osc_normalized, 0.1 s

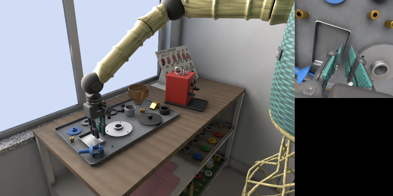R 806 46 819, 0 -1 -100, -34 -94 1, 20. Base. Camera 301 628 1327, 38 -83 -42, -91 -42 1

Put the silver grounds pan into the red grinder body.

[0.001, 0.000, -0.016, 0.000, 0.000, 0.000, 0.64, 0.000, 0.000, 0.000]
